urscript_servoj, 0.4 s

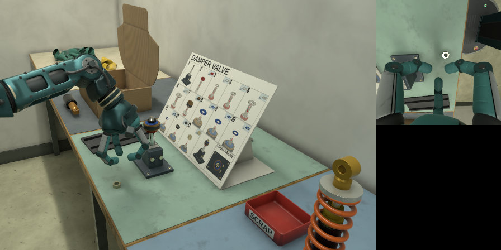R joints -18 -13 109 -33 -72 -124, 350 28 71, 1 -1 -100, -83 56 -1, 28, tips 0 -23 136, 20 11 136, -19 11 136. Torso joints 813. Base. Camera 128 -654 501, 47 77 -42, 86 -51 3
servoj([-0.3177, -0.2272, 1.9097, -0.5721, -1.2589, -2.1665])
rq_move(206)
set_thumb([0.000, -0.023, 0.136])
set_index([0.020, 0.011, 0.136])
set_middle([-0.019, 0.011, 0.136])
set_torso([0.813])
set_base([0.000, 0.000, 0.0000])

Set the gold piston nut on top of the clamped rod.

servoj([-0.3241, -0.2693, 1.7540, -0.6359, -1.1321, -1.9893])
set_middle([-0.019, 0.012, 0.136])
set_base([0.000, 0.000, -0.0001])
